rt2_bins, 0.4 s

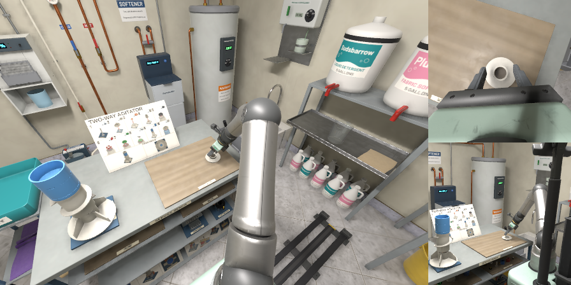R 614 -272 68, 48 21 -85, 42 -91 0, 60. Base. Camera 4 104 736, 64 -41 -65, -54 -84 0

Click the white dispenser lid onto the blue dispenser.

0 127 127 109 129 128 128 116 128 128 128
